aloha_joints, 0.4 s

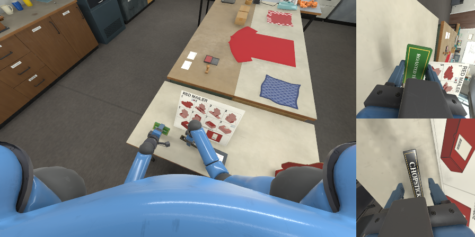R joints -20 1 89 0 -90 -39, 418 -94 849, 0 0 -100, 85 -52 0, 66. L joints -14 -21 106 2 -30 74, 466 115 930, 79 -21 -58, 48 -38 79, 54. Torso joints 810. Base. Head 0 60. Camera 96 -1 1719, 50 0 -87, 0 -100 0
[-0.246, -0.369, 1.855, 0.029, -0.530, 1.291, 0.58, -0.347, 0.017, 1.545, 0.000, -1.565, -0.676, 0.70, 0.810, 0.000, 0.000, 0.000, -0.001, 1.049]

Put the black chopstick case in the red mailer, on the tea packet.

[-0.246, -0.370, 1.856, 0.029, -0.528, 1.290, 0.47, -0.353, 0.037, 1.421, 0.001, -1.458, -0.671, 0.70, 0.810, 0.000, 0.000, 0.000, -0.001, 1.049]
